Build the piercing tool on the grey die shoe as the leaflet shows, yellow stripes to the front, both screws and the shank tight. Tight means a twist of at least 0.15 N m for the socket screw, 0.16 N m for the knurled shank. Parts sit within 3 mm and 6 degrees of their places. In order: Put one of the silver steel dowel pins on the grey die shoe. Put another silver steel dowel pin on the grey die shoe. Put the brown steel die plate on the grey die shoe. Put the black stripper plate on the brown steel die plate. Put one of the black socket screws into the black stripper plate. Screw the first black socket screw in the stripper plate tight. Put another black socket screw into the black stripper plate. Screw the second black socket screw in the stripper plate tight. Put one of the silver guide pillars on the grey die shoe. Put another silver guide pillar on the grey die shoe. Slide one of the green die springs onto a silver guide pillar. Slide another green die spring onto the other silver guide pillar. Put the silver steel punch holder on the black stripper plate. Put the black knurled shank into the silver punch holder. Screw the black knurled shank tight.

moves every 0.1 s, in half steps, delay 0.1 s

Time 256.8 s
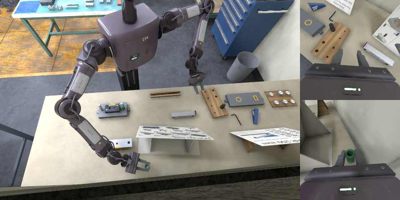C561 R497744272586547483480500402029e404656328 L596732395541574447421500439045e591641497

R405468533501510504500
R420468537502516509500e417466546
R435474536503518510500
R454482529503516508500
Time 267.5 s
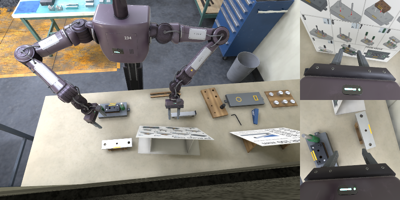C561 R433730332531594486488489401076e355645386 L544732342503574433400500495045e598641430

R558516420511482534500
R557520423511482534500
R553528431511482532500
R546532438509486526500e672494450
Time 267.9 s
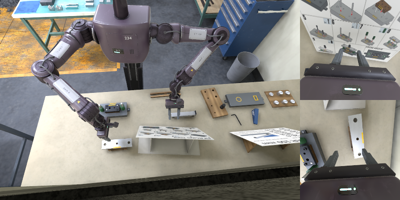C561 R447736312505600499505498400076e389643364 L544732342503574433400500495045e598641430

R532534456505490516500e632504480
R517534475e580518493
R502534493e539522499
R497524500500500500500e524518502
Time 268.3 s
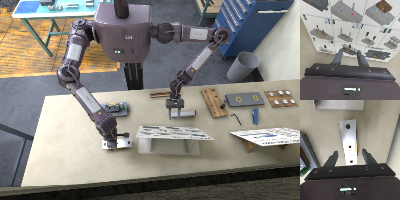C561 R451742307500600500508500400076e408645362 L544732343503574433400500495045e598640429

R498512504
R500502503
hold
hold
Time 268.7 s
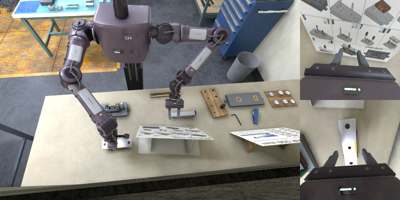C561 R451744307500600500508501400076e409646362 L544732343503574433400500495045e598641430

hold
hold
R495498504
R494498505
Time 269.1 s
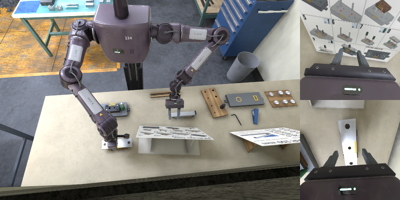C561 R451744307500600501508501400076e409646362 L544732343503574433400500495045e598641430

hold
hold
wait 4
R498510504
R501522504
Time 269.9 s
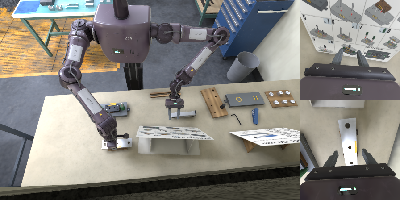C561 R451744307500600500508500400076e409646362 L544732343503574433400500495045e598641430

R501534504
R498540504497500500500
R498542504
R498538504
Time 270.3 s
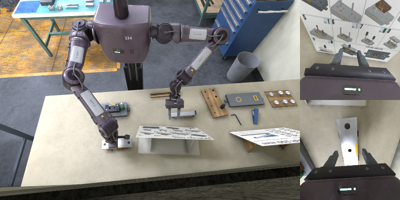C561 R451753307500600500508500400076e411652362 L544732343503574433400500495045e598641430

R498530504
R498520504
R498510504
hold
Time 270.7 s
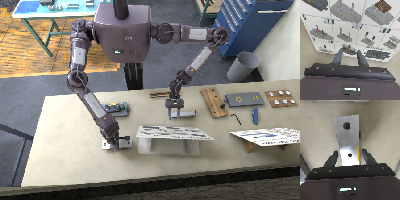C561 R451759307500600500508500400076e413655363 L544732343503574433400500495045e598641430

hold
R497498502500500500460
R497498502500500500460
R498498504500498500460
hold
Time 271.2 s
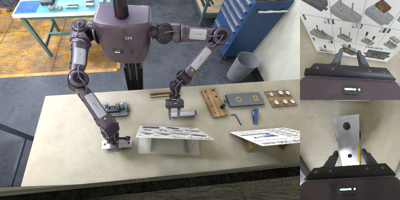C561 R451759307500600500509500400076e414655363 L544732343503574433400500495045e598641430

hold
R498498504500500500460
R498498504500500500490
R498498504499500498490
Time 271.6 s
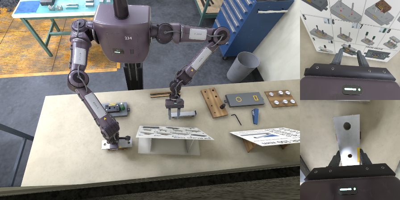C561 R451759307500600500509500400056e414655363 L544732343503574433400500495045e598641430

R498498504499500498490
hold
hold
hold
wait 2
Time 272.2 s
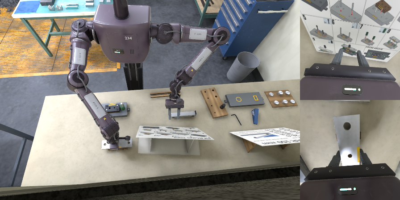C561 R451759307500600500509500400056e413655363 L544732343503574433400500495045e598641430

R498486504
R498474504
R497460500
R498454501500502500500
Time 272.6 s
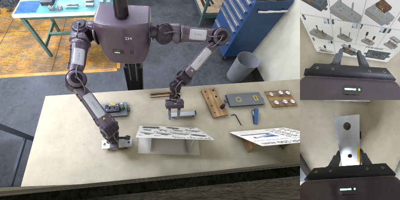C561 R451755307500600500509500400056e411653362 L544732342503574433400500495045e598641430

R498446504
R499448506500504500500
R495448514500516500500
R491450529500532500500
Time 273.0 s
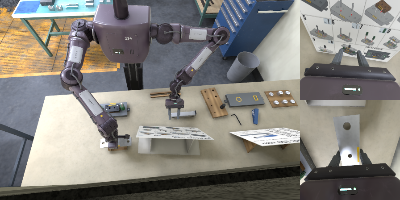C561 R451748308500600500503500400056e407648362 L544732342503574433400500495045e598640430

R490450540499552498500
R487454550500568500500e450486507
R486460555500574500500e459482505 Le501506494
R487464557500578500500e462468506
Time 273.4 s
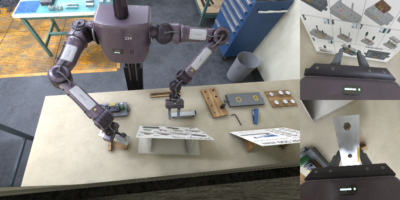C561 R448739319500600499449499414056e395644363 L544732342503574433400500495045e598640430

R487468557500578500500e466464508
R486470558500578500500e467468509
R484472559502578499500e467478512
R484474559502580499500e471476511
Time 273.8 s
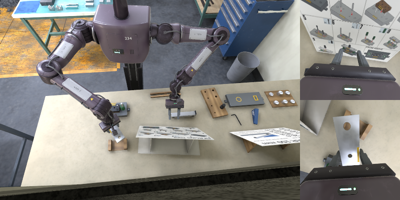C561 R445735330500600499412500452056e386638365 L544732342503574433400500495045e598641430

R484476559500580500500e476474511
R487476560500578500500e478474511
R487478560500578500500e474486512
R485480561503578500500e478490511
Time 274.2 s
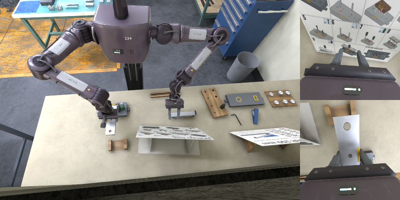C561 R442732342499600499401499512056e379634368 L544732342503574433400500495045e598641430

R485480561502578499500e475486513
R484482562500580500500e474496515
R484484562500580500500e474500515
R485486561502578499500e482490513
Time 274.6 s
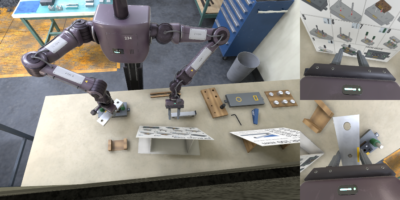C561 R439730355499600500426500568056e373633371 L544732342503574433400500495045e598641430

R485490561502578499500e482492513
R485494561501574502500
R484502556501564502500
R489510548502550499500
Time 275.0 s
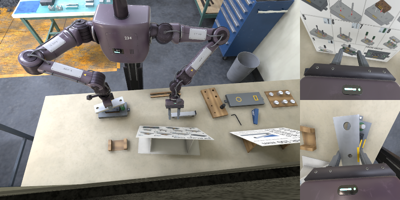C561 R436731368499600500474499597056e369635374 L544732343503574433400500495045e598641430

R491516532500532500500
R496518518500516500500
R500512507
R500504503
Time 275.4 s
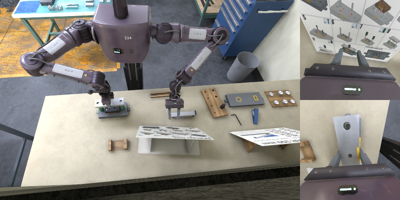C561 R435736372500600501490499599056e368639374 L544732342503574433400500495045e598641430

L500498503
R498492504
hold
hold
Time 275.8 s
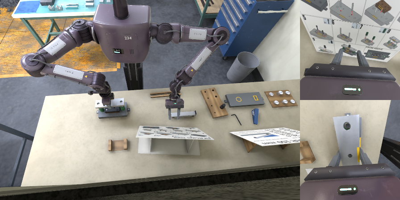C561 R435737372500600501490499599056e368639374 L544732342503574433400500495045e598641430

R500490503500502500500
hold
hold
hold
hold
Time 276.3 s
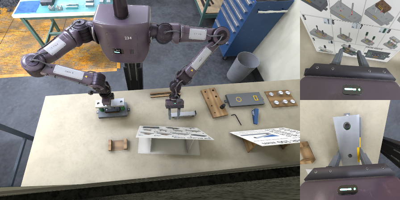C561 R435737372500600501491499600056e368640374 L544732342503574433400500495045e598641430

hold
hold
hold
R501490502
hold
R501490502
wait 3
